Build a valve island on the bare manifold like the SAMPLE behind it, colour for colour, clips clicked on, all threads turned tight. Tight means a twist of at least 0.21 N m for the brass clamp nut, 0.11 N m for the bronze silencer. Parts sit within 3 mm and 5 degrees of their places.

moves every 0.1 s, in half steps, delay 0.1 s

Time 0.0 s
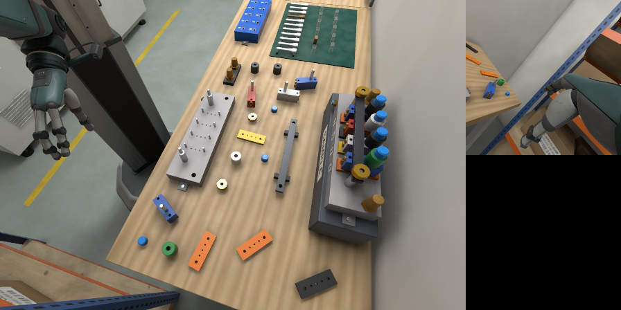C559 R416594319512588454513453413096t515488623i521606624m504606625e415498306

hold
R510502499502496501500
R527506499504490501500
R548510500509480504500
R568514501514472505500
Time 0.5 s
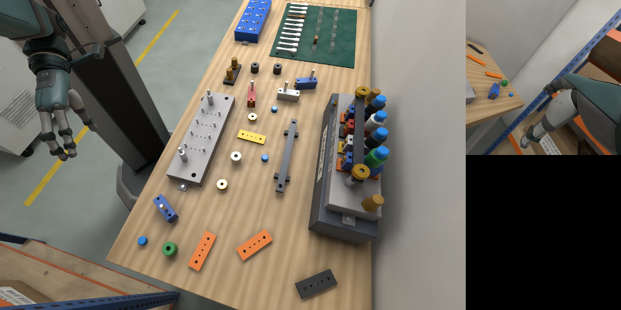C559 R423596319515590460523457412096t515488623i521606624m504606625e421495307

R580514507516468506500
R585514512517468508500
R585512520515466509500
R587510526515466509500
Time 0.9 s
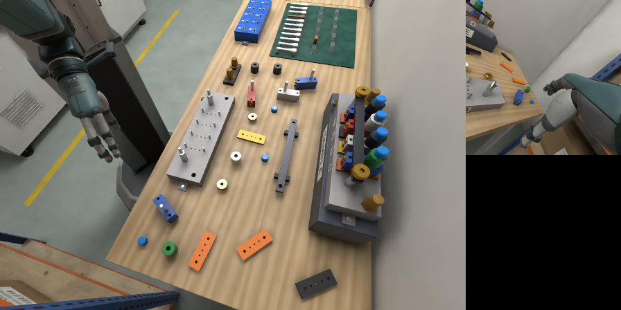C559 R441599322517595474546469417096t515488623i521606624m504606625e439486313

R586508532515466511500
R584504539513466511500
R582502547513466511500
R579500552513466511500
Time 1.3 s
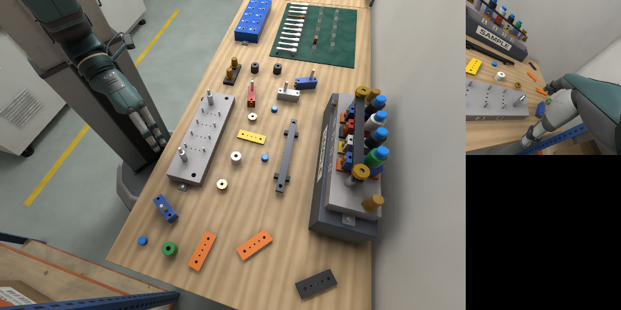C559 R456600330514598485564479426096t515488623i521606624m504606625e455477324

R575500560512466514500
R572498564512466514500
R567494570510466514500
R559492572510468514500
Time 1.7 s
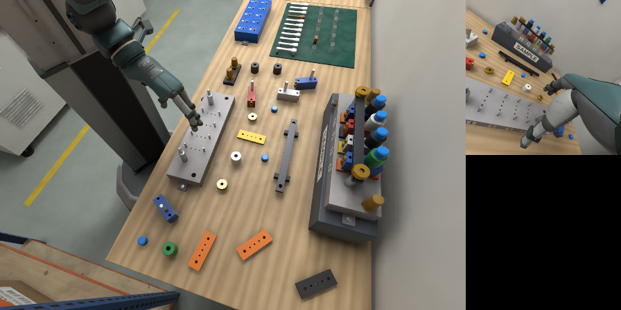C559 R471600344505600496584494446096t515488623i521606624m504606625e468468339

R547494562507474511500
R535494549504480509500
R520496530503488505500
R510498514
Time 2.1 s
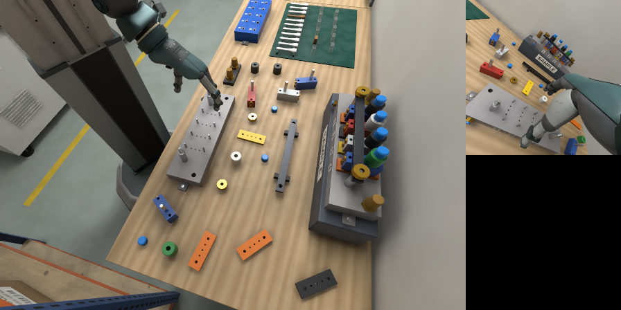C559 R477599353500600500590500456096t515488623i521606624m504606625e473462350

hold
hold
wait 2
R500498500e498498500
Re494498501
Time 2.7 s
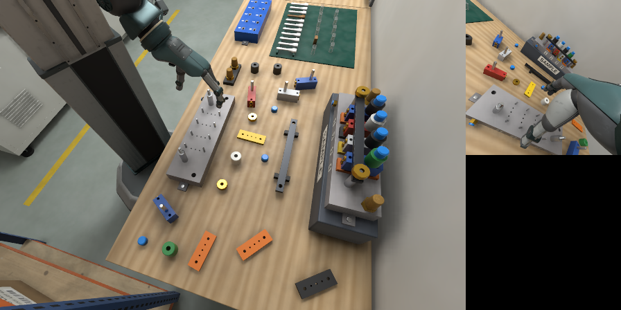C559 R478599353500600500590500456096t515488623i521606624m504606625e474462351

Re493496504
Re491496504
Re489496505
Re487496505
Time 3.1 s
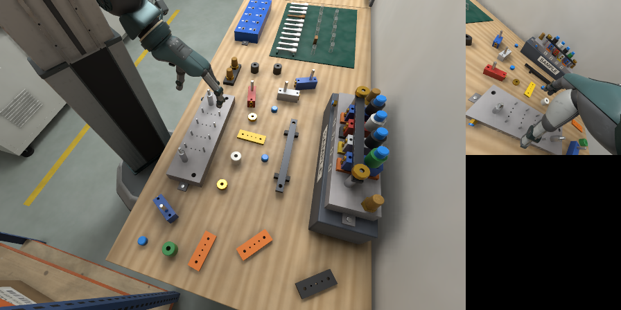C559 R478598353500600500590500456096t515488623i521606624m504606625e472461352

Re487496505
R500500500e487496505
R498502500e489498505
hold
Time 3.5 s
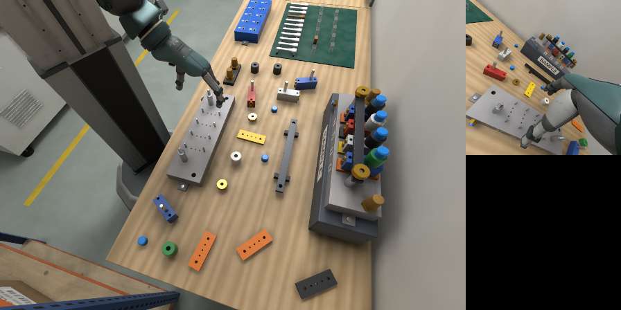C559 R478599353500600500590500456096t515488623i521606624m504606625e469460353

hold
hold
hold
hold
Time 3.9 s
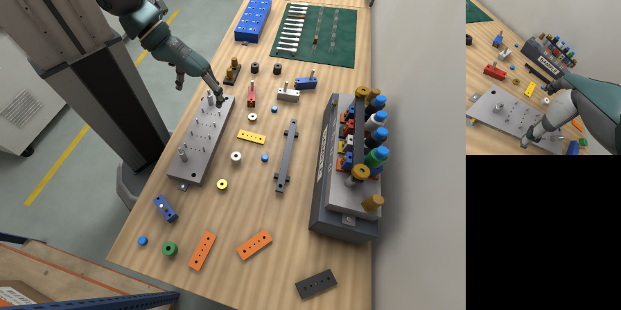C559 R477599353500600500590500456096t515488623i521606624m504606625e469460353

hold
B506500504
B519500513
B532501523
B536501526
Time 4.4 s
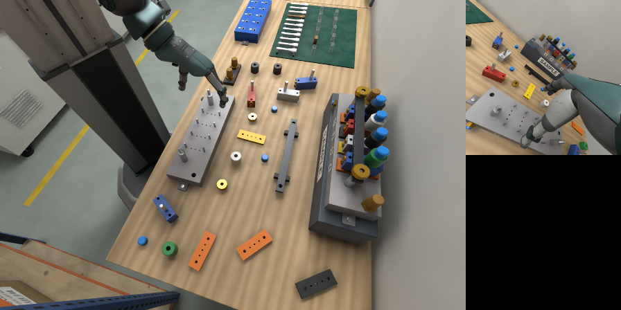C559 R483598352500600500591500459096t515488623i521606624m504606625e475460351

B527501519
hold
hold
hold
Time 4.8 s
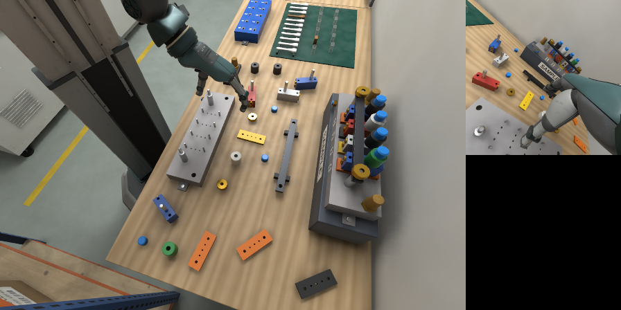C559 R490599350500600500593500462096t515488623i521606624m504606625e482460349

hold
hold
hold
hold
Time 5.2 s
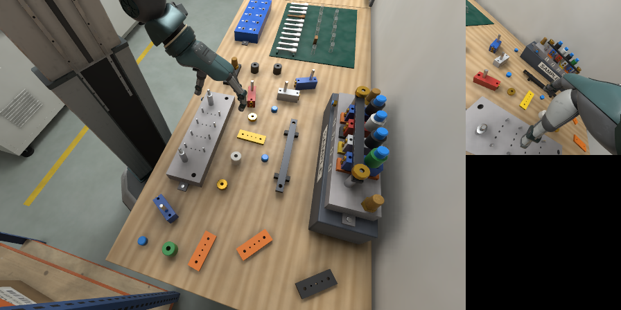C559 R490599350500600500593500462096t515488623i521606624m504606625e482460349

hold
hold
hold
hold
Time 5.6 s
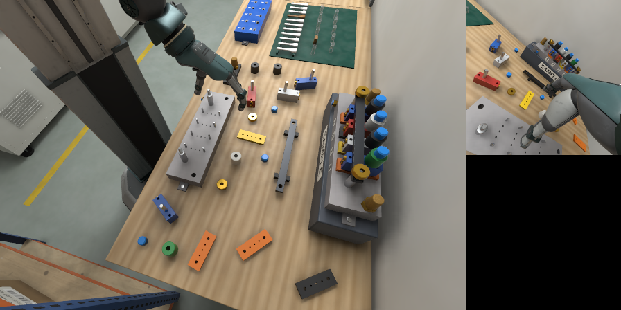C559 R490599350500600500593500462096t515488623i521606624m504606625e482460349

R506504517500494500500t500505501i500495501m500494500
R516510537500486500500t500512501i500488501m500488500
R528516561500478500500t500512501i500486501m500488500
R534518578500472500500t500512500i500489500m500488500
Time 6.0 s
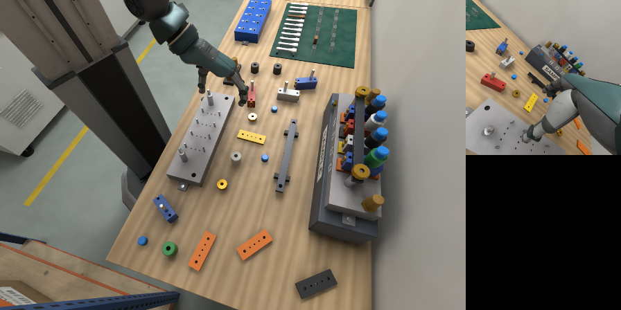C559 R493601357500600500596500471081t515499624i521594626m504596625e485462355

R535522590500470500500t500512500i500489500m500488500
R530522596500468500500t500512500i500489500m500488500
R525524599502470500500t500512500i500489500m500488500
R522524602502470500500t500511500i500488500m500488500
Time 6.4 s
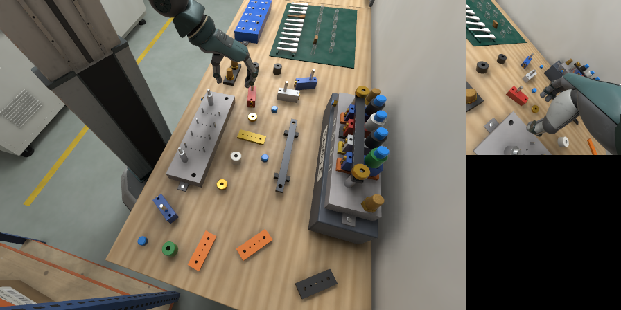C559 R500606378500600500600500495049t515515625i521578626m504579625e489466372

R514524604502468500500t500509500i500495500m500495500
R506524604500468500500t500502500i500495500m500495500
R499526603502470500500t500503500
R492526601502470500500t500503499i500496499
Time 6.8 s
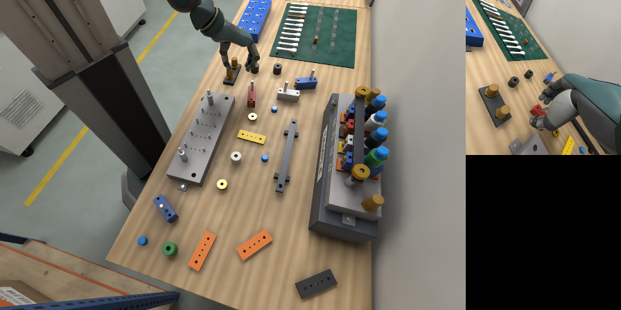C559 R501611396500600500599500515038t515520625i521572626m504573625e490471391

R487524596502472500500t501515497i500490498m500495499
R483524589502474500500t500501500i500501500m500499500
R485518570502480500500i500503501
R487512549500486500500i500505501
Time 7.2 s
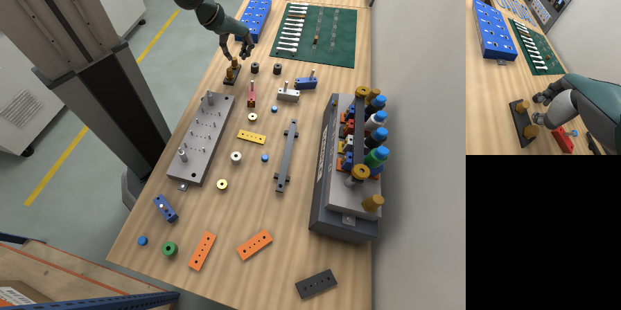C559 R498616415500600500594500534032t515524624i521571625m504571625e488476406

R492506525m500501500
hold
hold
R500500502500500500500
hold
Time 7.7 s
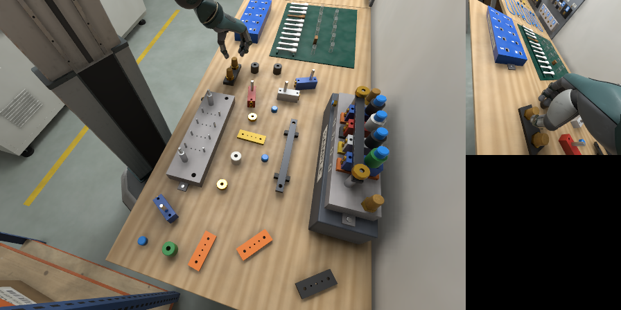C559 R498616417500600500593500536034t515523624i521571626m504571625e487477409

hold
hold
R500512500
R500526500
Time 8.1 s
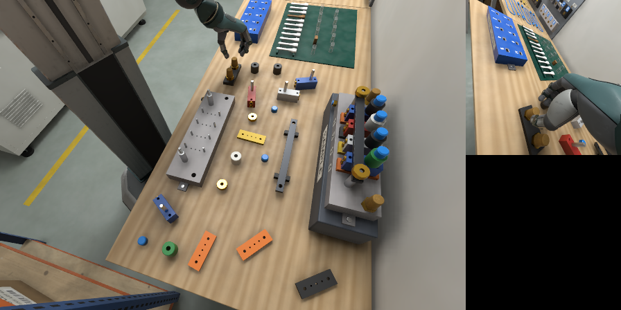C559 R498617417500600500593500536034t515523624i521571626m504571625e487478409

R498532500
R498528500
R498518499
hold
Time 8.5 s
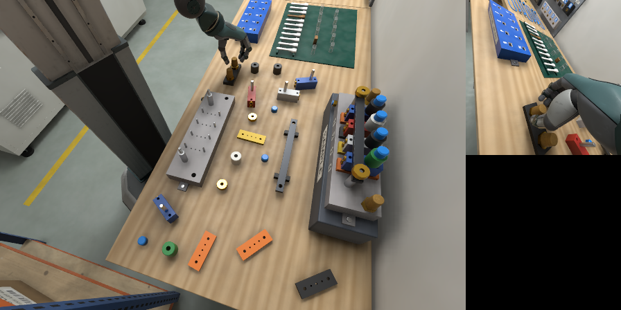C559 R497623417500600500593500536034t515523624i521571626m504571625e488484409

R500500500
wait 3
Rt500505500i500494500m500495500
hold
Rt500505500i500494500m500495500
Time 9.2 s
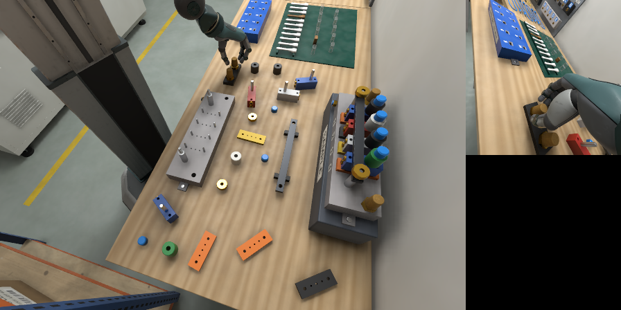C559 R497623417500600500593500536027t515526624i521567626m504568625e488484409

Rt500504500i500494500m500495500
Rt500504500i500494500m500495500
Rt500504500i500494500m500495500
Rt500504500i500494500m500495500
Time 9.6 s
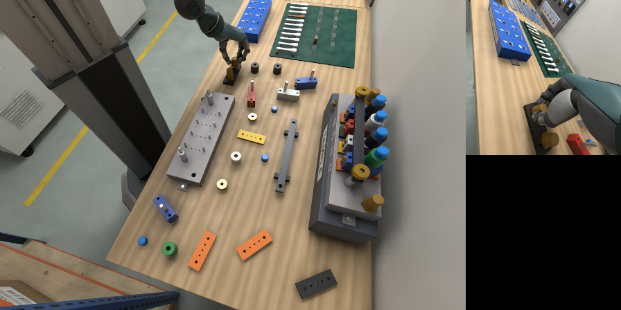C559 R497623417500600500593500536016t515530624i521561626m504562625e488484409

Rt500501500i500498500m500499500
Rt500506498i500496498m500499499
Rt501511496i499494497m500498498
Rt501514496i499492497m500496498
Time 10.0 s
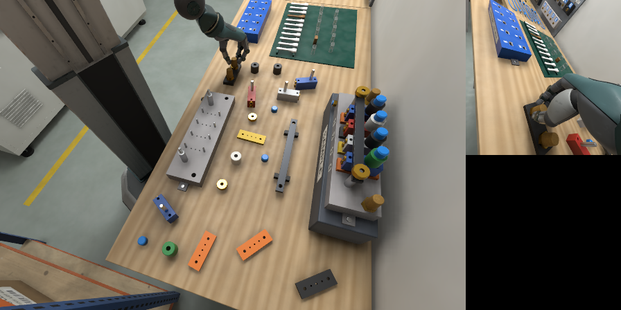C559 R497623417500600500593500536014t515531624i521559625m504561625e488484409

Rt501512496
Rt501512497i500492497m500495498
hold
hold
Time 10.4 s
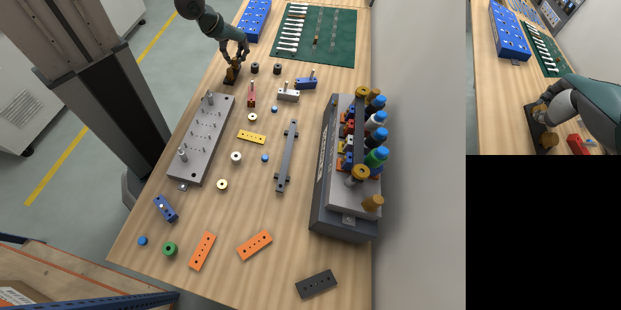C559 R497623417500600500593500536012t515532624i521558625m504561625e488484409

R500482500
R503466497
R516460482500506500500
R529462460500514500500
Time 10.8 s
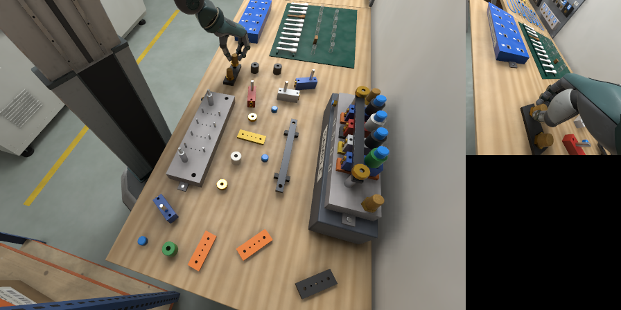C559 R499618416500600500594500534012t515532624i521558625m504561625e488478408

R535472433500522500500
R531480410500528500500
R508486399500530500500
R484486397500528500500
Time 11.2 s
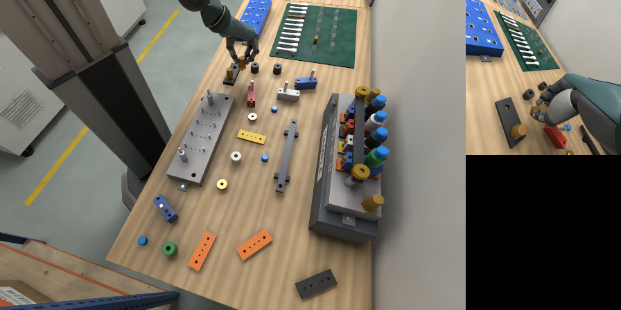C559 R503613397500600501599500514012t515532624i521558625m504561625e490473393

R461490401500528500500
R450492407500526500500
R448498424500522500500
R457504443500518500500
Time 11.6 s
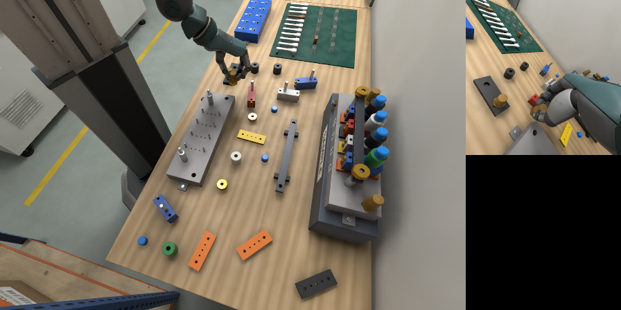C559 R495611382500600501600500498012t515532624i521558625m504561625e492474378

R473516468
R488522486498504500500
R497516495
R500506498
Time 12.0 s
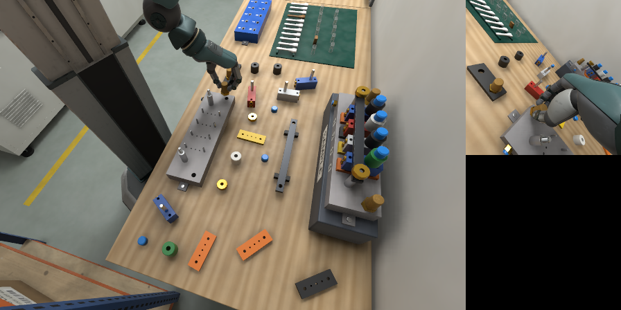C559 R491615377500600500600500493012t515532624i521558625m504561625e493479373

hold
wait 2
R500500498
R501502496498498500500
R503504495
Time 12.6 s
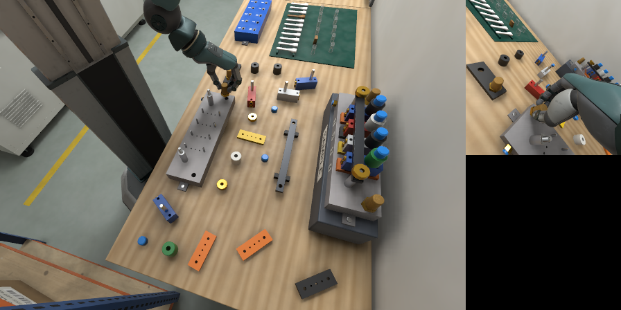C559 R491615377500600500600500494012t515532624i521558625m504561625e493479373

R503506495499500502500
hold
R501504498
R501504498
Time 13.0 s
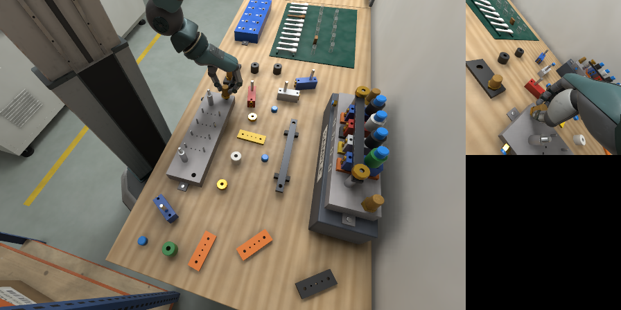C559 R492616376499600499600501494012t515532624i521558625m504561625e493480373

R501504498
R502502500
R502502500
R500504500
